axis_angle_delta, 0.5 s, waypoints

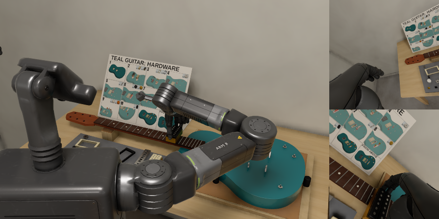R 488 -279 127, 0 0 -100, 92 -40 0, 64, tips 16 8 125, 23 86 125, 6 86 125, -10 42 56, -22 41 51. L 390 269 460, 1 -1 -100, -100 0 -1, 96, tips 15 12 123, 21 -106 124, 4 -106 125, -13 -107 122, -28 -104 102. Base. Camera -529 -263 817, 86 2 -51, 1 -100 -2

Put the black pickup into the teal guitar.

right position: -2.4 -12.8 -1.0; rotation: -0.66 0.63 -0.40 0.1; gripper: 4.9; thumb: 0.1 2.2 -0.2; index: -0.1 -1.1 -0.1; middle: 0.0 -1.2 -0.2; ring: 0.0 0.0 0.0; little: 0.1 -0.1 0.1
left position: -0.1 -0.1 0.1; rotation: 0.83 -0.55 0.11 0.1
base: 0.0 0.0 0.0
